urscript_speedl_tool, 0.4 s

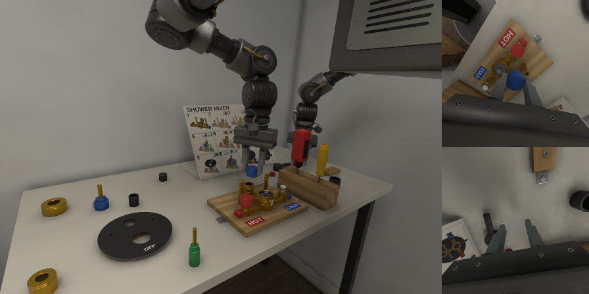R 344 330 940, 0 100 0, 64 0 -77, 40. L 101 250 629, 0 100 -1, -89 0 45, 34. Base. Camera 386, 1 29 96, 100 -4 0

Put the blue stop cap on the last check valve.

speedl(in_tool([0.000, 0.000, 0.000, 0.00, 0.00, 0.00]), a=5) # right
rq_move(162) # right
speedl(in_tool([-0.147, -0.154, 0.014, 0.01, -0.01, -0.53]), a=5) # left
rq_move(188) # left
set_base([0.000, 0.000, 0.000])
